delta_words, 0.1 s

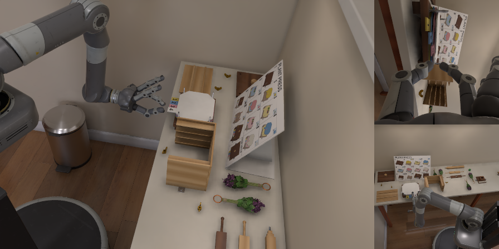R -36 930 1008, 99 8 -13, 8 -100 -1, 14, tips 0 -20 176, 30 125 157, 0 17 178, -30 124 157. Base. Camera 1006, 6 71 70, 100 -9 0

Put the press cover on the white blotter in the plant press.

R left 15 up 37 away 1 tipaway 1 cw 1 tipleft 7 open 1t500500499i500500500m500501500r500501499 B500500500
